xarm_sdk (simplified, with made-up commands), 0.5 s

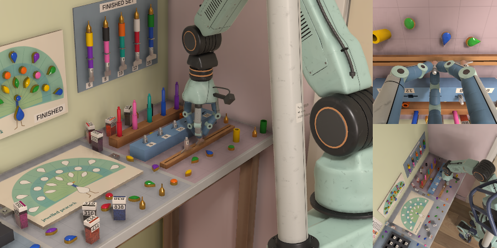R 435 10 46, 0 -1 -100, 23 97 -1, 7, tips 0 -12 146, 10 6 146, -9 5 146. Camera -739 886 733, 74 -53 -41, -57 -82 2
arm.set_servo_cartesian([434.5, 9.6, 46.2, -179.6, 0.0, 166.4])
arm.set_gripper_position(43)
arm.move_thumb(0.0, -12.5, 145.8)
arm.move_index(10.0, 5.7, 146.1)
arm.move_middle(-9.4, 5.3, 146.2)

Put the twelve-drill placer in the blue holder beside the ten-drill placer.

arm.set_servo_cartesian([472.5, -2.9, 97.7, -177.9, 0.7, 166.5])
arm.set_gripper_position(0)
arm.move_thumb(0.0, -3.6, 141.4)
arm.move_index(-1.2, -0.8, 139.6)
arm.move_middle(1.7, -1.2, 139.6)
